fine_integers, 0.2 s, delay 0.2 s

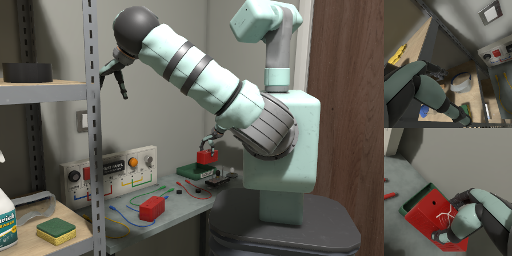R 299 -700 135, 0 1 -100, 86 -52 0, 49, tips 12 9 104, 17 71 105, 4 71 105. L 489 -23 479, 0 0 -100, -100 0 0, 81, tips 13 10 103, 18 -89 104, 3 -90 105. Base. Camera 36 862 564, 21 -96 -18, -98 -22 2
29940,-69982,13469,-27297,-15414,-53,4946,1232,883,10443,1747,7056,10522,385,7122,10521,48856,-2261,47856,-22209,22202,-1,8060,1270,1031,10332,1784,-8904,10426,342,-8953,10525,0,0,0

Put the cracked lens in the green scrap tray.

33567,-74948,9706,-27374,-15458,-1,3502,1325,2427,10244,1769,6116,10429,384,6474,10421,48829,-2227,47869,-22213,22205,3,8060,1270,1031,10332,1784,-8904,10426,342,-8953,10525,5,-8,3
